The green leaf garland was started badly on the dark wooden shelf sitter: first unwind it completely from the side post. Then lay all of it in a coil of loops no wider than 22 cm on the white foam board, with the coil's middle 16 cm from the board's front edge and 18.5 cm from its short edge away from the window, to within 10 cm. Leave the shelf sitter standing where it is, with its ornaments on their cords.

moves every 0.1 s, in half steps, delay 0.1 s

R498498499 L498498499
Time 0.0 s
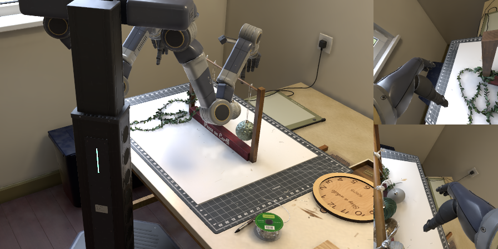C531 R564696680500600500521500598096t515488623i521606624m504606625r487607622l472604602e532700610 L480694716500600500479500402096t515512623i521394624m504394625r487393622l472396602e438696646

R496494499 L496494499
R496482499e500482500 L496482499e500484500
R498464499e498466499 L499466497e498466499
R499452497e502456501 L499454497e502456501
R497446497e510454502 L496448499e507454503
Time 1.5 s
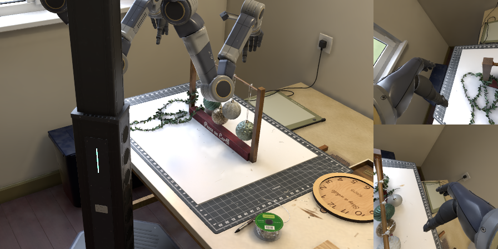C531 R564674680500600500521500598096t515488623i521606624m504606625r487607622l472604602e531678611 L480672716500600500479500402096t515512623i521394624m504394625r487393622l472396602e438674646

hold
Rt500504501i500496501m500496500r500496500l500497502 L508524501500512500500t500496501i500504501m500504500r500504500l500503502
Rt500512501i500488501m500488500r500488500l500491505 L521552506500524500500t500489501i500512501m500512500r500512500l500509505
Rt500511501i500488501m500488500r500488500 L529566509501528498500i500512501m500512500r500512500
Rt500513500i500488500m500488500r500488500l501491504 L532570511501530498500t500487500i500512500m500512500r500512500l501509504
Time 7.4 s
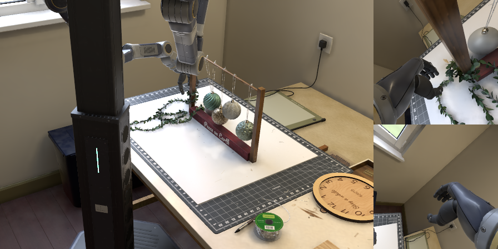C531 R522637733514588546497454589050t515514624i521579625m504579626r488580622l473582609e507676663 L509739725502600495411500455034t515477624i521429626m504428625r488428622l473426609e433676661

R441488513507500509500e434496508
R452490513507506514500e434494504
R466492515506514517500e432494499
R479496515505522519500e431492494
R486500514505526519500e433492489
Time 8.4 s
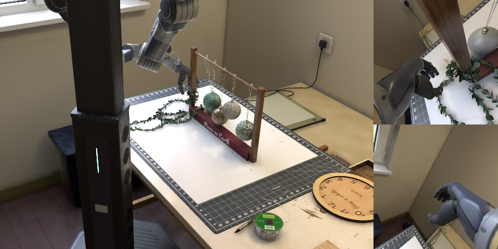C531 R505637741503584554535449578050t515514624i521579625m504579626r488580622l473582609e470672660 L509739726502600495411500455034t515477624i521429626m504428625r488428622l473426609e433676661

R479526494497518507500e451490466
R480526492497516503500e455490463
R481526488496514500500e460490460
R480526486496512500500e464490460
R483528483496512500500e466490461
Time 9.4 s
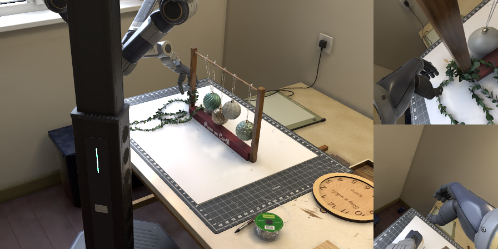C531 R501654731514591540563461567050t515514624i521579625m504579626r488580622l473582609e447666639 L509739725502600495411500455034t515477624i521429626m504428625r488428622l473426609e433675661

R539536434478524506500e472470495
R532532435478520506500e475472497
R524528440478518506500e479476498
R516524448483516506500e483478500
R513520456485512505500e487484499
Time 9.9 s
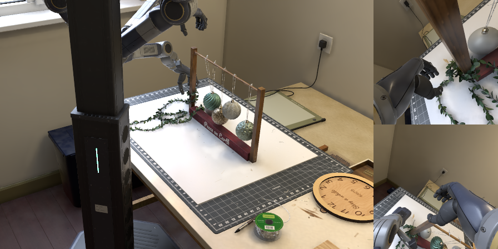C531 R511663714514597520577477559050t515514624i521579625m504579626r488580622l473582609e440659636 L509739726502600495411500455034t515477624i521429626m504428625r488428622l473426609e433676661

R510514465488508504500e491488501
R504508478493506502500e493490502
R501504487496504500500
hold
hold
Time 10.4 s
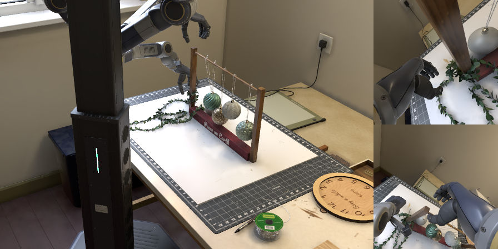C531 R513668704512599508583486554050t515514624i521579625m504579626r488580622l473582609e437656636 L509739726502600495411500455034t515477624i521429626m504428625r488428622l473426609e433676661

R501524498499500504500 L500522496500496500500
R503550499498500506500 L502544494500492500500
R503554499499500504500 L501544496500492500500
R501550498499500504500 L503534499
R499546497 L501530498503498499500
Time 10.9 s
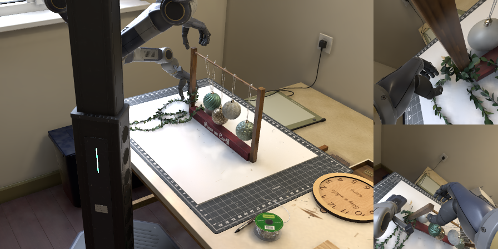C531 R514676704509599506584489554050t515514624i521579625m504579626r488580622l473582609e439659633 L509746725502600495413500451034t515477624i521429626m504428625r488428622l473426609e433675662

R499540497499500502500 L499526497
R499522497 L499514497500500500500
hold
L498500499
Rt500504500i500496500m500495499r500496500l500496500 Lt500496500i500505500m500503501r500504500l500504500
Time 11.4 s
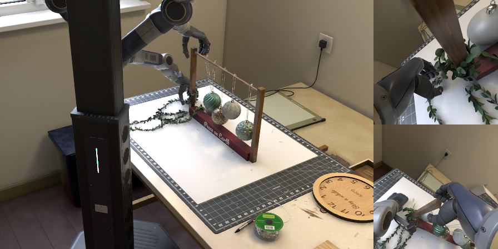C531 R514684704507600505584491554050t515514624i521579625m504579626r488580622l473582609e441662630 L509751725503600496413500450034t515478624i521429626m504429625r488428622l473426609e434674664

Rt500505500i500495500m500494499r500495500l500495500 Li500506500m500504501r500505500l500505500
Rr500495500l500495500 Lt500496500r500505500l500505500
Rt500504500i500496500m500495500r500495500l500495500 Lt500496500i500506500m500505500r500505500l500505500
Rt500503500i500496500m500496500r500495500l500495500 Li500506500m500506500r500505500l500505500
Rt500503500i500496500m500496500r500495500l500495500 Lt500496500i500506500r500505500l500505500
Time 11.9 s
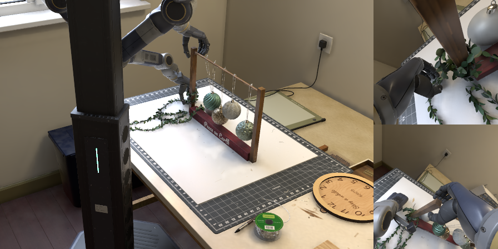C531 R514684704507600505584491554039t515519624i521574625m504573625r488574622l473576609e441662630 L509751725503600496413500450024t515473624i521435626m504432625r488433622l473432609e434674664

Rt500503500i500496500m500496500r500495500l500495500 Lt500496500i500506500m500505500r500505500l500505500
Rt500503500i500496500m500496500r500495500l500495500 Lt500496500i500506500m500505500r500505500l500505500
Rt500503500i500496500m500496500r500495500l500495500 Lt500496500i500506500m500505500r500505500l500505500
Rt500504500i500496500m500496500r500495500l500495500 Lt500496500i500507499m500505500r500505500l500505500
Ri500496500m500496500r500495500l500495500 Lt500496500i500507499m500505500r500505500l500505500
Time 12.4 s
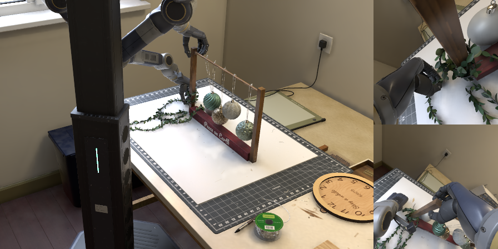C531 R514684704507600505584491554028t515524624i521567625m504566625r488566622l473568609e441662630 L509751725503600496413500450009t515467624i521445626m504441625r488442622l472440609e434674664

Rt500504500i500496500m500496500r500495500l500495500 Lt500496500i500506499m500505500r500505500l500505500
Rt500504500i500496500m500496500r500495500l500495500 Lt500495500i500507498m500505500r500506500l500505500
Rt500504500i500496500m500496500r500495500l500495500 Lt500494500m500505500r500506500l500505500
Rt500504500i500496500m500496500r500494500l500495500 Lt500498499i499503499m500505500r500506500l500505500
Rt500499500i500496500m500498500r500494500l500495500 Lm500506499
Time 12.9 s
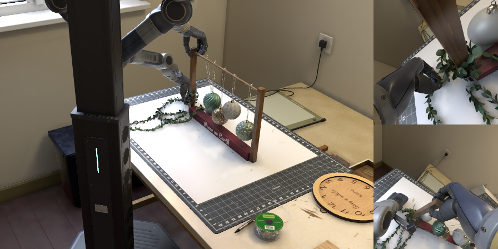C531 R514684704507600505584491554017t515529624i521562625m504561625r488558622l472560609e441662630 L509751725503600496413500450003t515466626i522449626m504447626r487450622l472448609e434674664

Rt500507498i500497499r500499500l500499500 Lt500494498m500501499
Rt502523492i500490496m500495497 Lt502479493i499510496m500504497l501501500
Rt504536484i499484493m500491496 Lt504465485i498518492m501507495
Rt504538482i499481491m501490495 L499502497t506456477i498523488m501511494
Rt504535483i498478490m501489495r500499500l500499500
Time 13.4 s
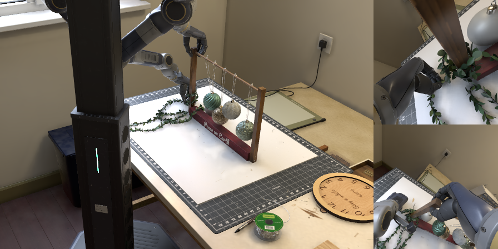C531 R514684704507600505584491554011t516534623i521562625m504558624r488556622l472558609e441662630 L509751725503600496413500450001t516464625i522449626m504449625r488453622l473451609e434674664

Rt503533484i498473489m501493497r500498500l501497499
Rm500494498
Ri502472489m500495499l500497499
hold
Rm500499499r501494497
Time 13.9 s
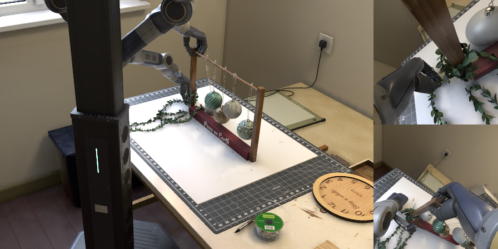C531 R514684704507600505584491554007t518535623i522563626m504552623r487555622l473557609e442662630 L509751725503600495413500450000t515463625i521447626m504449625r488453622l473451609e434674664

Rt500530486i499474489r501495498
Rt501532484i500473488
Rt501534483i498472487r500496498l501498500
Rm500499500
Rt500530486i497474489m500500501r500497499
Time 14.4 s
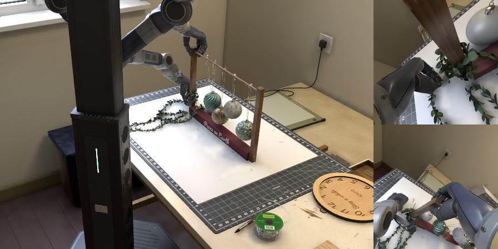C531 R514684704507600505584491554008t517535623i523563626m504552623r488553622l472557609e441662630 L509751725503600495413500450000t515463625i521447626m504449625r488453622l473451609e434674664

Rt499525489i498476490m500502501l501497499
Rt500528487i500475489m501501500l502497499
Rt501530486i502473489m501500500r501498499
Rt499518494i495484494m500499500r500499499l500499500
Rt499503499i491499499r500501500l499500500
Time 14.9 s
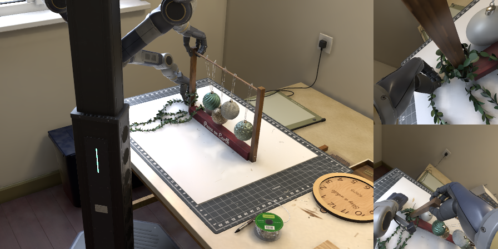C531 R514684704507600505584491554009t517534623i526562626m505553624r488553622l473556609e441662630 L509751725503600495413500450000t515463625i521447626m504449625r488453622l473451609e434674664

Rt500499500i495502500m499501500r500501500l499502500
Rt500498500i497503500m500503500r500503500l500503500
Rt499498500i499504500m500504500r500504500l500503500
Rt499494499i499506499m500510500r500508500l500510500
Rt499490500i501508499m500517501r500510499l500510500
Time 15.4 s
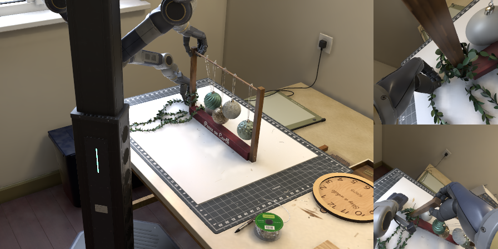C531 R514684704507600505584491554015t517531624i519567626m504556624r487557622l472560609e441662630 L509751725503600495413500450000t515463625i521447626m504449625r488453622l473451609e434674664

Ri501504499m500514501r500509499l500509500
Rt499495501m500508501r500510500l500508500
Ri501499500l500505500
R497500501
R496500505
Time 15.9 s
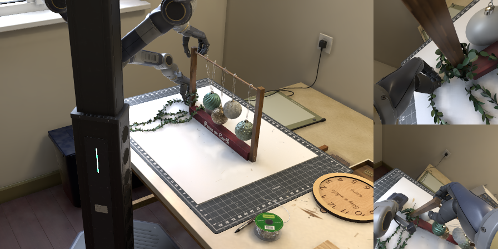C531 R514684704507600505584491554034t515522624i520572625m504571625r487571622l472573609e441662630 L509751725503600495413500450000t515463625i521447626m504449625r488453622l473451609e434674664

R495500507
hold
hold
Rt500504500i500498500m500498500r500496500l500497500
Rt500505500i500496500m500496500r500495500l500495500
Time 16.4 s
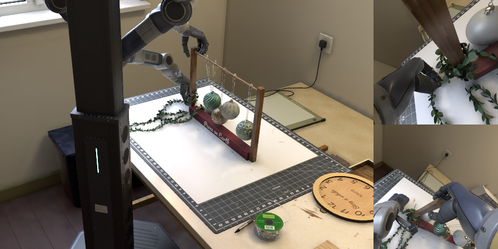C531 R513684705507600505584491554034t515522624i521571625m504571625r488572622l472574609e441662631 L509751725503600495413500450000t515463625i521447626m504449625r488453622l473451609e434674664

Rt500505500r500495500l500495500
Rt500504500i500496500m500496500r500495500l500495500
Rt500504500i500496500m500496500r500495500l500495500
Rt500504500i500496500m500496500r500495500l500495500
Rt500504500i500496500m500496500r500495500l500495500
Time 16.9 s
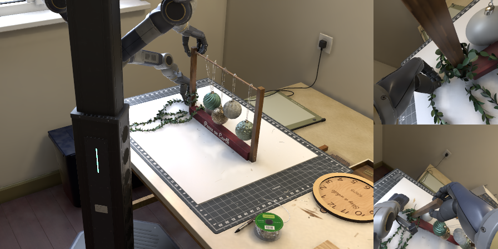C531 R513684705507600505584491554021t515529624i521565625m504565625r488564622l473566609e441662631 L509751725503600495413500450000t515463625i521447626m504449625r488453622l473451609e434674664

Rt500504500i500496500m500496500r500495500l500495500
Rt499499500i500496500m500496500r500495500l500495500
Rt500506498i500498499m500499499r500499500l500499500
Rt502522492i500491496m501496498
Rt504536484i500484494m501493497r500501500l500501500
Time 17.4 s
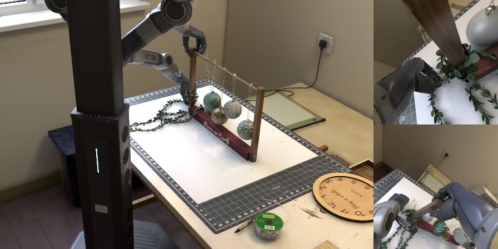C531 R513684705507600505584491554016t515531624i521562625m504562625r488558622l473560609e441662631 L509751725503600496413500450000t515462625i521447626m504449625r488453622l473451609e434674664

Rt505537481i499480492m501490496
Rt504535482i499479492m500488495r500499500l500499500
Rt504534483i499477491m500487495
Rl500499500
Ri498477491r500499500
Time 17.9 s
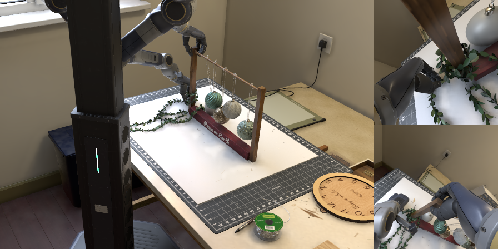C531 R513685705507600505584491554013t516535623i523563625m504563625r488558622l473560609e441662630 L509751725503600496413500450000t515462625i521447626m504449625r488453622l473451609e434674664

hold
hold
hold
L494484504502496501500
Rt501533483i497476490 L490466509502494501500
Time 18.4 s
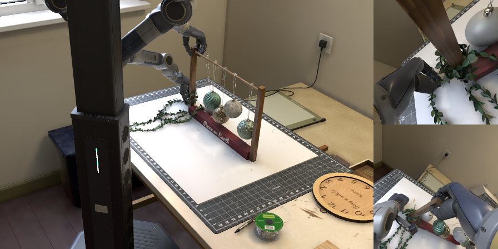C531 R513685705507600505584491554012t518536623i523564626m503561625r488557622l473560609e441662630 L509751725503600496413500450000t515462625i521447626m504449625r488453622l473451609e434674664

L488458515503492499500i498526487
Rl501497499 L483462517503488499500t506459477i497527487m501512494e498504484
Rt500527488i499479492m502492496 L479466520504484500500
Rt499522491i500481494m502493497l501498499 L477468525504482500500m501513493
Rl501499500 L474474528505478498500t505466480m500511494
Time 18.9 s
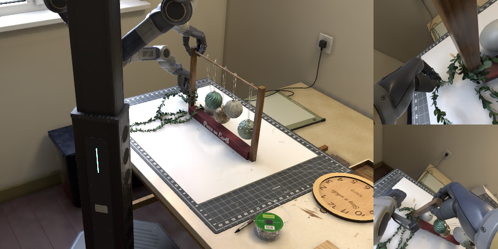C531 R513685705507600505584491554012t517535623i520564625m503561625r488557622l473559609e441662630 L505741730503600499420502440000t515453622i522449626m505451625r488453622l473451609e432677659

R498498499t498523490 L471476529505476498500
Rt499527488i499480492m501491496 L470480531505478498500i496525487m502510495
Rt499531485i498478490 L470482531507478498500t502504502i499501499m501498501r500496500l500497500
Rt500534482i498476489m501489495 L470482533507478498500t501502501i499502499l500496500
Rt500534483 L468484532506480496500t502489496i498510496m499502498
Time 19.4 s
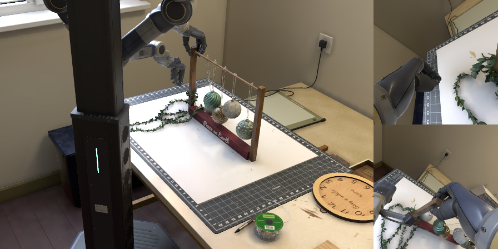C531 R513684705507600505584491554012t518535624i520563625m504561625r488557622l474559609e441662630 L497735739505600505435507425000t515453623i522447626m505452625r488452622l473450609e430678657

L465486534505484498500t503478489i497517492m500506496
Rt498527488i500480492m501491496 L465490535505486498500t503482491i498515494m500505497
Rt498525489i500481493m501492496 L467492534503488497500t502491496i500511496m500502499
Rt498529487i500479492m501491496l500499500 L469494529503490499500t502497498i502508498m500501500
Rt499532484i500477491m501490495 L483496517t500505501i500503500m500498501
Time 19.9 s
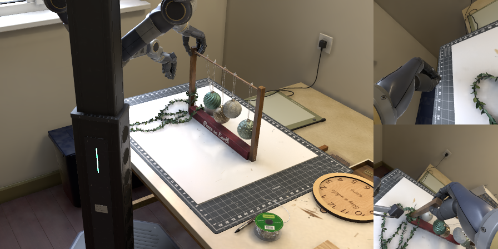C531 R513684705507600505584491554012t517535624i520563625m504561625r488557622l474559609e441662630 L488733750507599510446512417000t514451622i523447626m503451625r488450622l473447609e428679657

Rt499534483i500476490m501489495 L494498504t500505500
Lt500503500
Lm500499500
hold
hold
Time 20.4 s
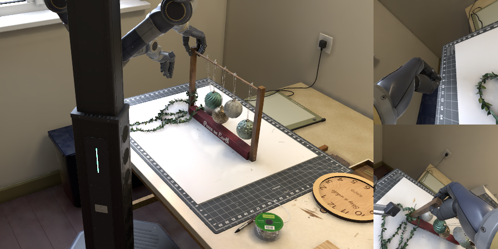C531 R513684705507600505584491554012t517535624i520563625m504561625r488557622l473559609e441662630 L487732751506599510447512416000t514457622i522449626m503450625r488450622l473447609e428679658

hold
Lm500501500
hold
Rt498533483l500499500
hold
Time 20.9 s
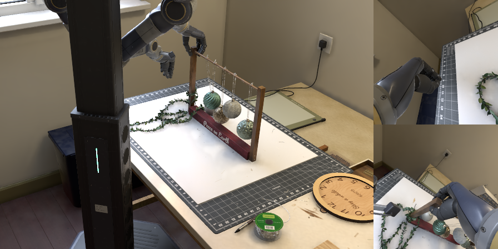C531 R513684705507600505584491554012t517535624i520563625m504561625r488557622l473559609e441662630 L487732751506599510447512416000t514457622i522449626m503450626r488450622l473447609e428679658

hold
Lm501501499
hold
hold
hold
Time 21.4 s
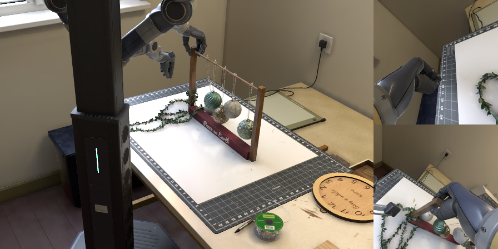C531 R513684705507600505584491554012t517535623i520563625m504561625r488557622l473559609e441662630 L487732751506599510447512416000t514457622i522449626m504450625r488450622l473447609e428679658

Rt497533484l499500499
hold
hold
hold
hold
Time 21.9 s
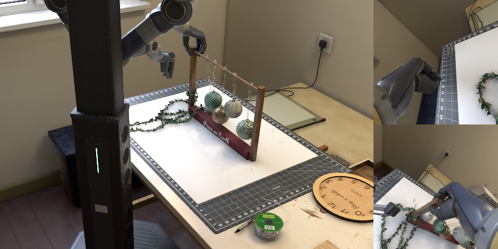C531 R513684705507600505584491554012t517535624i519563625m504561625r488557622l472559609e441662630 L487732751506599510447512416000t514457622i522449626m504450625r488450622l473447609e428679658

hold
hold
hold
Rt496532484l501499500
hold
